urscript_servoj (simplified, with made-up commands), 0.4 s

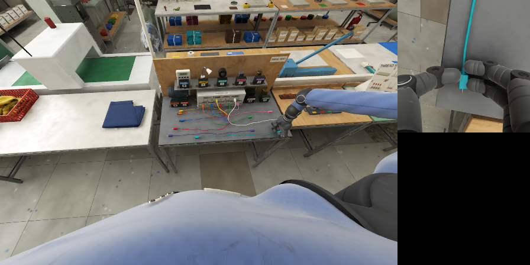R joints 75 69 -111 93 -58 -13 102, 614 -647 4, 0 -11 -99, 98 19 -3, 5, tips 0 -16 158, 15 9 160, -15 15 159. Torso joints 877. Base. Camera 124 -15 877, 52 -3 -85, -6 -100 -1
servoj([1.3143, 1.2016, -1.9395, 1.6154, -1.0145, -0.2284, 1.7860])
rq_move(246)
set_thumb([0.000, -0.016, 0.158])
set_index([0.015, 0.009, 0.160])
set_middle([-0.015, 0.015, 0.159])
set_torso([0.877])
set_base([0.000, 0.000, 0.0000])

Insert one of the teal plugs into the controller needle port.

servoj([1.3479, 1.2244, -1.9190, 1.6719, -1.0603, -0.2432, 1.7711])
rq_move(255)
set_thumb([0.000, -0.002, 0.150])
set_index([0.015, -0.003, 0.153])
set_middle([-0.015, 0.003, 0.153])
